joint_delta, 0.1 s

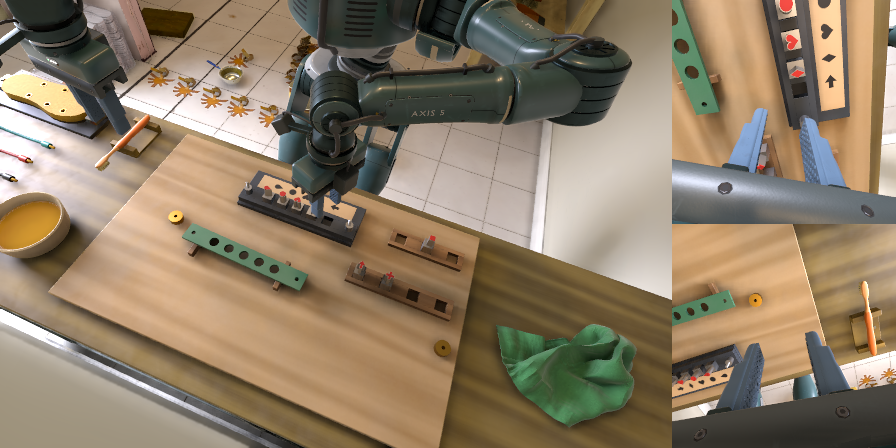R joints 109 26 -94 71 -75 99 -135, 543 -151 1085, 0 0 -100, 0 -100 0, 40. L joints 109 42 -107 106 102 -83 -46, 441 169 976, 0 1 -100, -95 31 0, 32. Torso joints 372. Base. Camera 774 316 1486, -50 -19 -84, -46 88 8

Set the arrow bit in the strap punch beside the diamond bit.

R501500500500500500500500 L478545524465485470148500 B500500500
